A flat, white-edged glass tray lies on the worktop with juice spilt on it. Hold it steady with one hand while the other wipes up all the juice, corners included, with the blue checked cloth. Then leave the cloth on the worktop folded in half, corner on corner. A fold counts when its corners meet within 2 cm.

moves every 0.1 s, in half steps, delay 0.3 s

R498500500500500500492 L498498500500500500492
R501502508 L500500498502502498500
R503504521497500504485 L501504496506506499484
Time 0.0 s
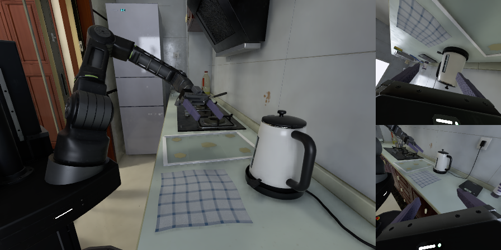C518 R456540263564541565576464446110e355464258 L520542406547548425580514559110e416473432

R508510542495500507500 L501512492514512498500
R512518565495502509487 L502518488523518495483
R517524586494502513500 L504524484531526495500
R521528600491502517492 L505528483537532494492
R522530607489502519500 L505532483540534492500
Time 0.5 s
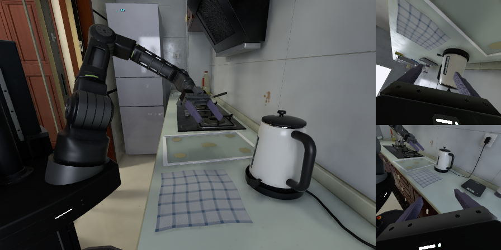C518 R458542270563545564578466447091e355463260 L520544405542553427584508554090e418472431

R522530609489502519492 L505532483540534492493
R521530611489504517500 L505530483541534494500
R519530610489504517492 L507530483542534492492
R520530608489502519500 L507530483542534492500
R522528609489502517493 L506530485542532492492
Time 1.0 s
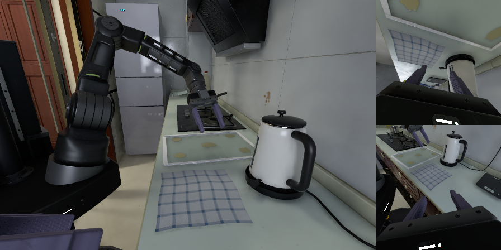C518 R464551298556560558582475448071e358459266 L522553400526575439596487525071e428467425

R522528609489504517500 L508530485542532492500
R519528610489504517492 L508528485539534494492
R521528611491502517500 L510526485539534494500
R521528611491502517492 L510526485542534492492
R519528610489502517500 L508526485542534492500
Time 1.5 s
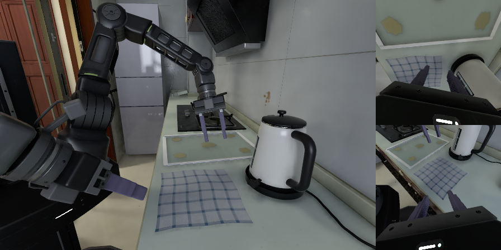C518 R470559329546574550584483448052e373459270 L524562396516593467596478485051e437461415

R520528608489504517494 L510526487540534492495
R520528608489504517500 L512524486540534492500
R520528608489502517500 L510524485540532492500
R517532598490502515500 L508528487536528491500
R513538583492502513500 L508534489530524492500
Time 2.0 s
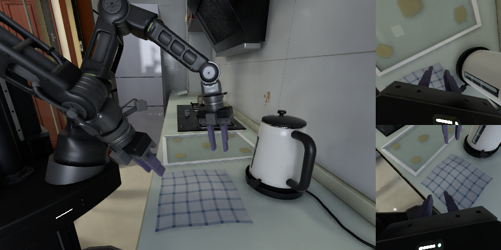C518 R476568360533585542585493447034e393458296 L528570392517599500584486447034e444458405

R511540562495502509500 L505536491521518495500
R506540537497502506500 L503536494512510498500
R501534518 L500528498506504499500
R501524506 L498520500
R498512500500500498500 L496510499
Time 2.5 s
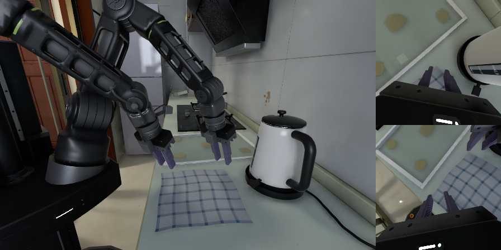C518 R481578383522591535584500446034e405468323 L530579389525594522569499427034e453457394

hold
R498498500 L498498500
hold
hold
hold
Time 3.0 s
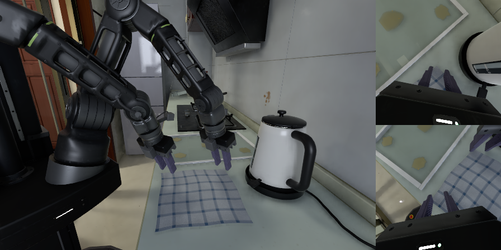C518 R481583384522591534584500446034e407471326 L530583389525594523568500427034e457458390

hold
R496498499 L496496499
hold
hold
L498500500
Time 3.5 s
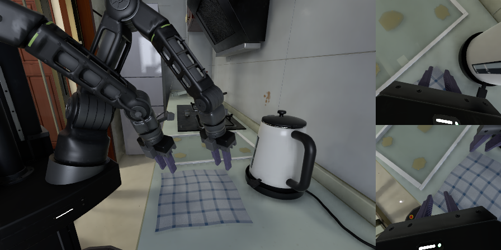C518 R481583385522591534584500446034e407471326 L531583389525594523568500427034e457458390

R498504500 L498504500
R498510500 L498510500
R498518498 L496518499
R498522498 L496522499
R498520500 L498520500
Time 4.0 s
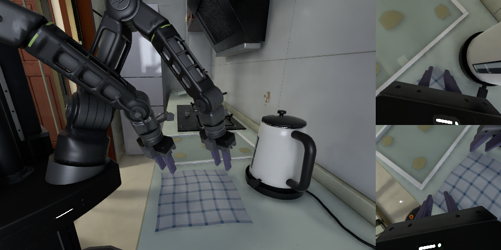C518 R481584385522591534584500446034e407471326 L531584389525594523568500427034e457458390

R498514500 L498512500
R498506500 L498506500
hold
hold
L498504500
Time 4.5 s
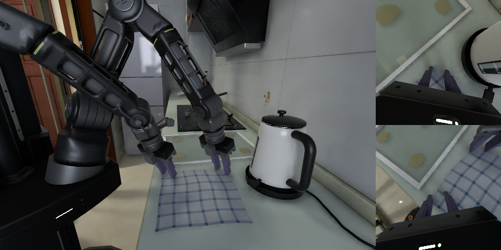C518 R481588385522591535584500446034e410473326 L530588389525594523568500427034e460459386

L498502500
hold
hold
R496506499500500500490 L498502500500500500490
R496506499500500500490 L498502500500500500490
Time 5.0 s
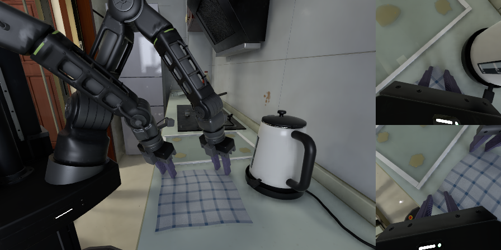C518 R481588385522591535584500446034e410473326 L530588389525594523568500427034e460459386

R496506499498500500490 L498502500500500500490
L498502500500500500490
R498506498500500500490 L498502500500500500490
R499506496500500500490 L498502500500500500490
R497506495498500500491 L498502500500500500493
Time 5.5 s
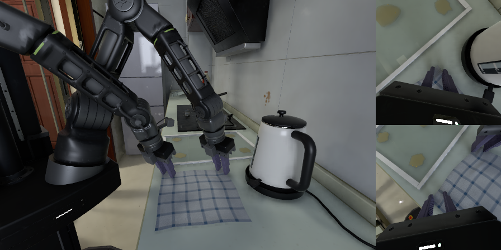C518 R481588385522591535584500446025e410473326 L530588389525594523568500427025e460459386

R496506497498500500493 L498502500500500500493
R496506497500500502495
L498502500500500500495
hold
L500502500
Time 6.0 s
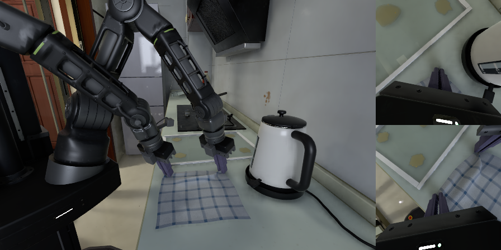C518 R481588385522591535584500446003e409473326 L530588389525594523568500427005e460459386

hold
hold
hold
hold
hold
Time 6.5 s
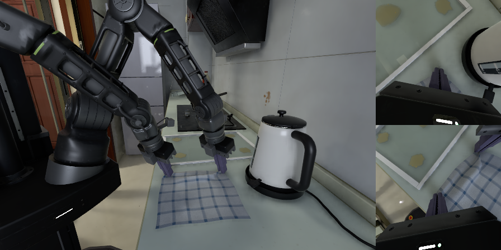C518 R481588385522591535584500446002e410473326 L530588389525594523568500427003e460459386

hold
hold
hold
hold
hold
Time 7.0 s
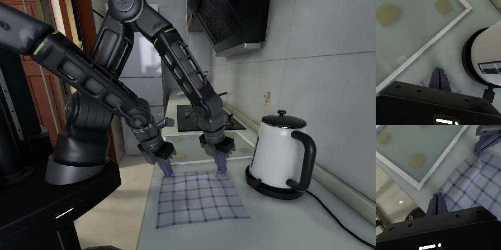C518 R481588385522591535584500446002e410473326 L530588389525594523568500427003e460459386

hold
hold
hold
hold
hold
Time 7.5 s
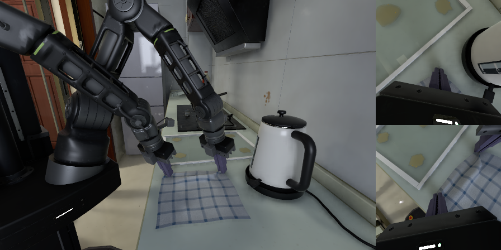C518 R481588385522591535584500446002e410473326 L530588389525594523568500427003e460459386

hold
hold
hold
hold
hold
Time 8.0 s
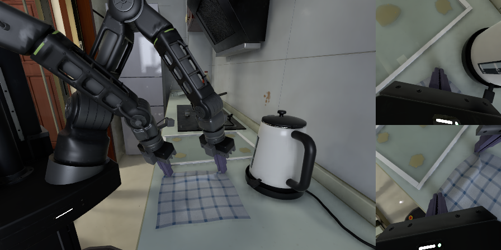C518 R481588385522591535584500446002e410473326 L530588389525594523568500427003e460459386

hold
hold
hold
hold
hold
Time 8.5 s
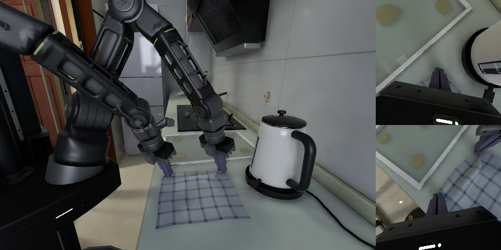C518 R481588385522591535584500446002e410473326 L530588389525594523568500427003e460459386

hold
hold
hold
hold
hold
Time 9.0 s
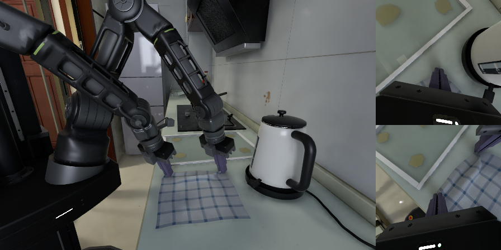C518 R481588385522591535584500446002e410473326 L530588389525594523568500427003e460459386

hold
hold
hold
hold
hold
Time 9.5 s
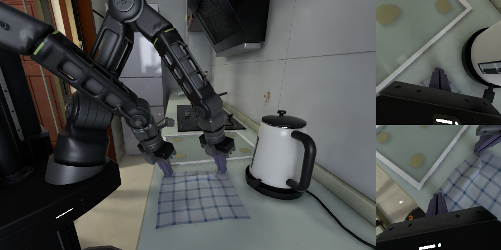C518 R481588385522591535584500446002e410473326 L530588389525594523568500427003e460459386

hold
hold
hold
hold
hold
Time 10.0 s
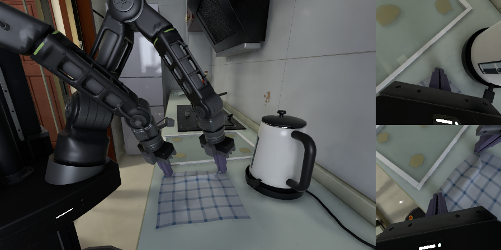C518 R481588385522591535584500446002e410473326 L530588389525594523568500427003e460459386

R498498502 L500494502
R499486506 L499484508
R503470517500498498500 L501468516
R508460526 L506458527
R518464541504498499500 L516464543
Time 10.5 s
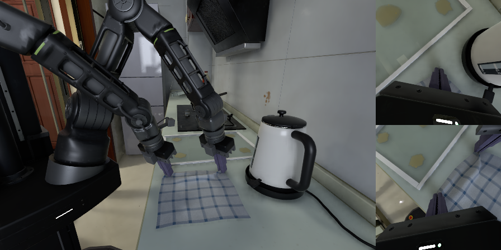C518 R481588385522591535584501446002e410473326 L530587390524594523568500427003e460459387

R526476555507498497500 L525476559502498498500
R533490562507498495500 L534492566
R534502566 L536502566500498500500
R530514555505500497500 L530512557
R520520542 L520520542500500498500
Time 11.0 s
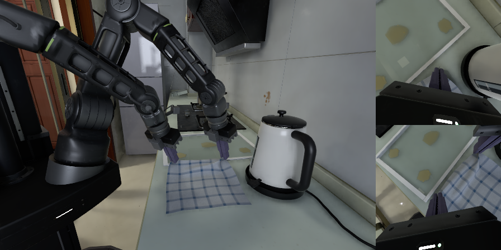C518 R487580396523590538585500447002e409474330 L535580401525594523568500427003e455458393

R508518524 L509518522
R501514508 L501512508
R500506502 L498506502
R498502500
hold
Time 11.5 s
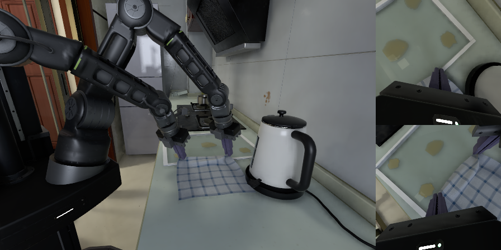C518 R493584407524588540585500448002e414484338 L541584413525594523569500427003e463461390

hold
R498498500500500500534 L498498500500500500534
hold
hold
hold
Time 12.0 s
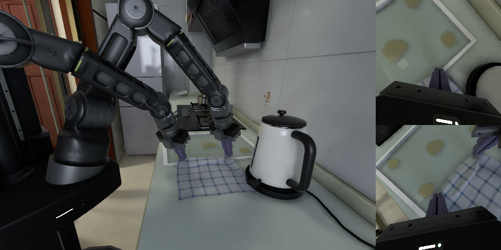C518 R493585408525588540585500448002e414485338 L541585413525594523569500427003e463462390

hold
hold
hold
hold
L498496498
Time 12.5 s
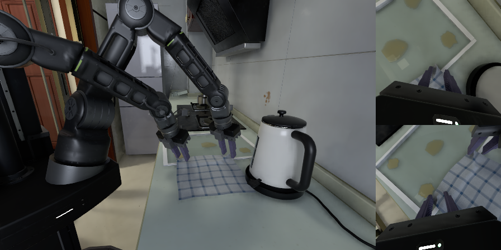C518 R493585408524588540585500448036e414485338 L541585413525594523569500427037e464462390

hold
hold
R498496500 L496496499
L496494499500500500503
R498494500 L496486499
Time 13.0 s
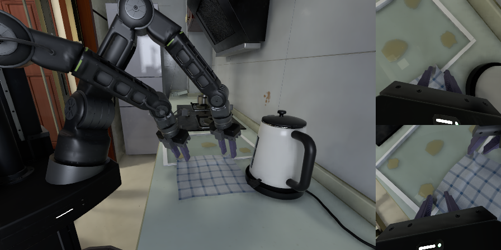C518 R493585408524588540585500448036e414485338 L541584413525594523569500427037e463462390

R496492499500500500493 L496476499500498500518
R494482499 L488468500500488500500
R490472496500498500481 L478466501498478500530
R483470495502494498500e495478479 L467476503496466501500
R470476495502490498474 L457490503495456503527
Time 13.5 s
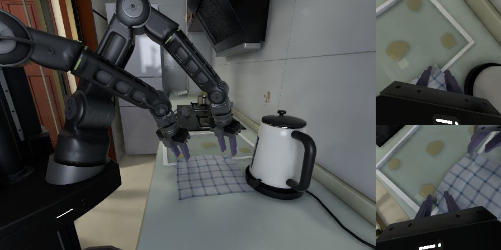C518 R493583408524588540585500448036e414485338 L541581413524594524570500429045e461461391

R461488492504486499500 L453498503495452503500
R451500490505484497484 L451500503496450501525
R451506492505484497500 L449500500494450501500
R453508493506484499500 L449500502494450501517
R463514492504486499500 L451502501495450503500
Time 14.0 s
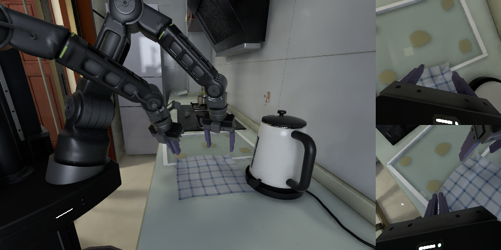C518 R484578406522587545590500457000e411477330 L529577414512595527594499465094e455458394

R475520494502490498500 L454506499495452503500
R486524498 L464512500496462501500
R494524499 L473516502498474502500
R498518500 L484516500498488502500
R498510498 L492514499500496500500
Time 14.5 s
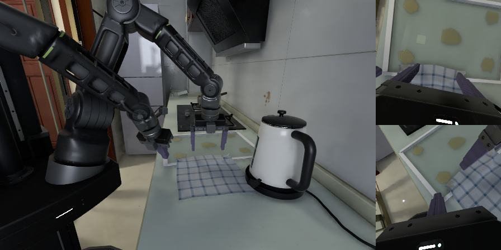C518 R476582405518585550594499466000e412475324 L518579414499597525600499506110e453458396

L498508500
R498500500
R498500500
hold
hold
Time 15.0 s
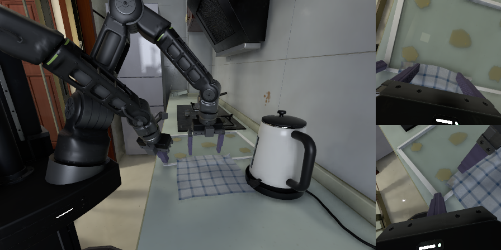C518 R476586405518585550594500466000e414477324 L515582414496597524599500515110e456459395

R498504500
R498508500
R498506500
hold
hold
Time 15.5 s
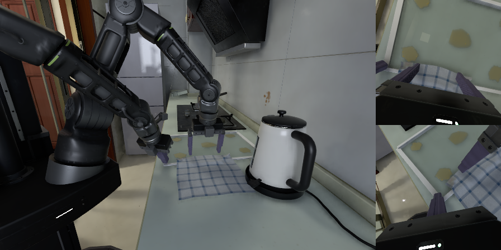C518 R476586405518585550594500466000e414477324 L515582414496597524599500515110e456459395

R498508500 L498504500
R498512500 L498510500
L498518500
L500522500
L505516505500504500500
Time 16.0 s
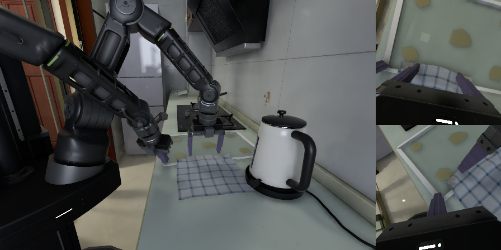C518 R476586405518585550594500466000e415477324 L515583414496597524599500515110e456459394

L513506508500510500500
L522500516502518500500
L531500523504522501500
L531500533506520499500
L523500544506514499500
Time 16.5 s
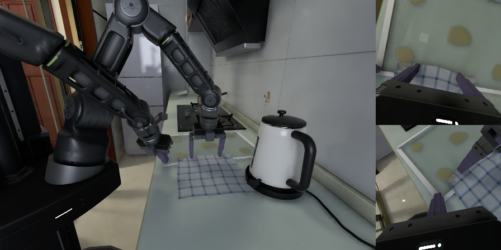C518 R476586405518585550594500466000e415477324 L517587416498597525600500509110e460460391

L513500557508506499500
L504500567510496500500
L497502572508492499500
L495502574508492499500
L492502576506492499500
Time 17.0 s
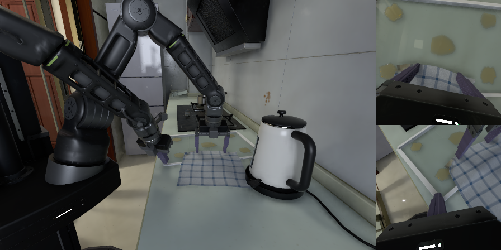C518 R476586405518585550594500466000e415477324 L524587428501595531600500497110e465462390

L490502575506492501500
L488502577506492501500
L488502577504492501500
L486502575504492501500
L486502575506492501500
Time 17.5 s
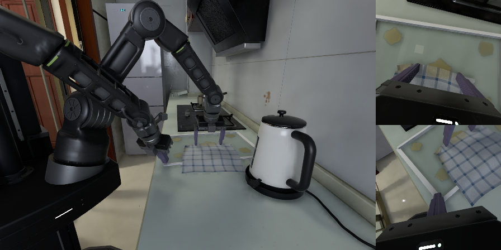C518 R476586405518585550594500466000e415477324 L523587448498593536600500505110e470466391

L487502573506492501500
L489502569504492501500
L491502555
L492502537502496500500
L493502517
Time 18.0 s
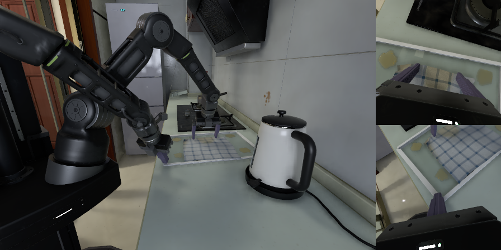C518 R476586405518585550594500466000e415477324 L520587468495592539599500513110e474471396

hold
hold
L498494500502502500500
L500486498500506500500
L509480491500518500500
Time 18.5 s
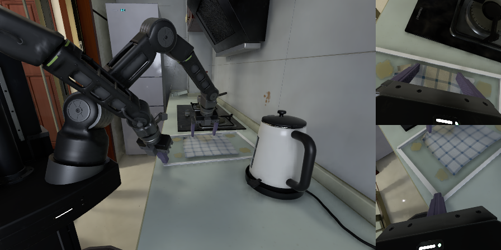C518 R476586405518585550594500466000e415477324 L519586475494592540599500515110e476473399

L519480483500532500500
L526486474498546502500
L531492470498556502500
L533496469498558502500
R498514500 L532496466498558502500
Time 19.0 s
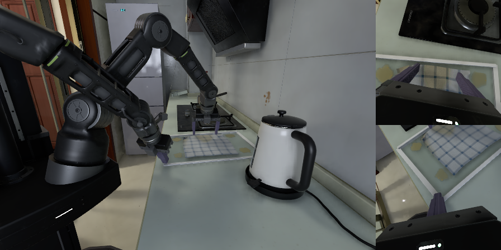C518 R476586405518585550594500466000e415477324 L522583472501592540600500496110e472470399

L532496464498560502500
L532496464498560502500
L532496466496558501500
L532496464496558501500
L532496464498560502500
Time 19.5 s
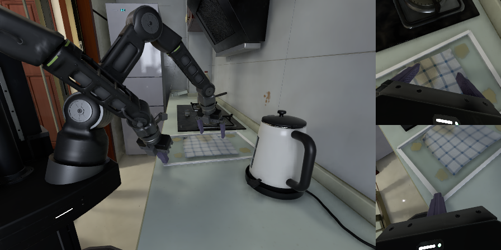C518 R476586405518585550594500466000e415477324 L532582463520592532582502442110e465466402

L530496464498560502500
R498512500 L528498464498558502500
L525502468498552500500
L516512478498536500500
L508522487498520500500
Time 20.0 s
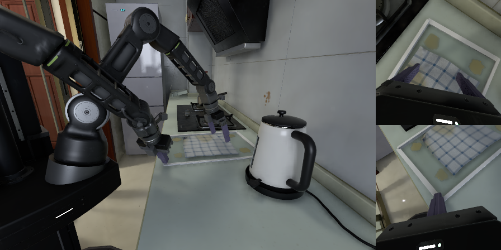C518 R476586405518585550594500466000e415477324 L540581454532594514538501408110e463466406

L507522495
L510518504500502500500
L527510510500502500500
L544504515500502500500
L553502520500502500500
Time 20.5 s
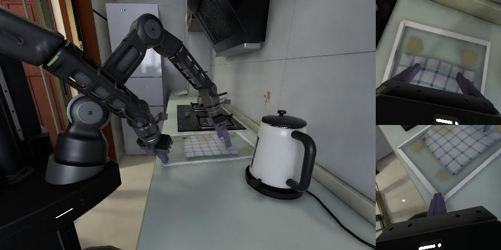C518 R476586405518585550594500466000e415477324 L545586450534594505515500401110e465469409

R498514500 L559502523500502500500
L561502524500502500500
L559502521500502500500
L549502510
L537502494500498498500
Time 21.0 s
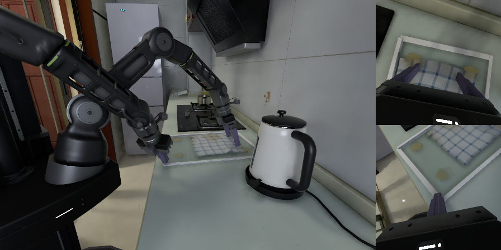C518 R476586405518585550594500466000e415477324 L558587455534594504513500401110e473478412

R498512500 L522502477500494498500
L510502463500494498500
L505502456500494500500
L504502460500492500500
R498514500 L503502468500494500500
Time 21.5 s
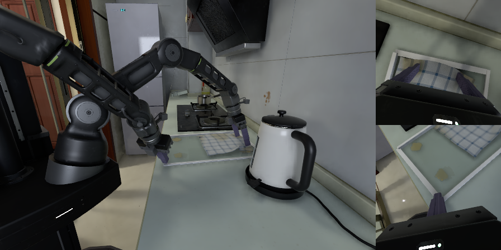C518 R476586405518585550594500466000e415477324 L569587454534594505515500401110e480486412

L499502478500496500500
hold
L499502496
hold
hold
